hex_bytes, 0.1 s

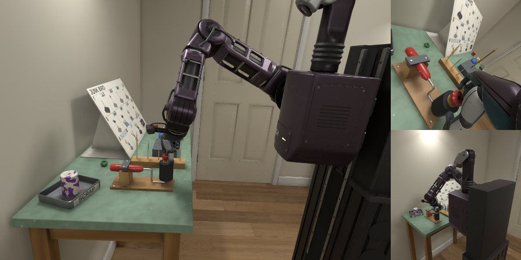R -67 307 646, 0 100 0, -32 0 95, 34, tips 12 7 92, 13 70 93, 5 37 62, -8 34 54, -18 32 48. Base. Camera 400, 2 30 95, 100 -7 0

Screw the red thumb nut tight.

8007FA7DF80080080097C800800800800800800800800800800800800800800800800800800
